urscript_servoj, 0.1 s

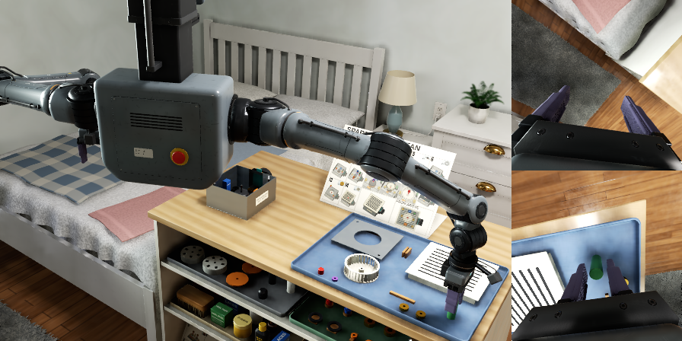R joints 84 120 -125 70 -52 16 -20, -22 -783 52, 0 0 -100, -90 43 0, 37. L joints 103 83 -109 128 -84 -3 -46, 331 401 182, 1 0 -100, 0 -100 0, 94. Torso joints 492. Base. Camera -1273 -488 1004, 88 18 -44, 20 -98 2
servoj([1.4585, 2.0941, -2.1760, 1.2184, -0.9134, 0.2785, -0.3536]) # right
rq_move(155) # right
servoj([1.7938, 1.4522, -1.9057, 2.2333, -1.4606, -0.0543, -0.8002]) # left
rq_move(0) # left
set_torso([0.492])
set_base([0.000, 0.000, 0.0000])

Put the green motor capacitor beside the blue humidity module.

servoj([1.4583, 2.0947, -2.1773, 1.2174, -0.9123, 0.2799, -0.3548]) # right
rq_move(255) # right
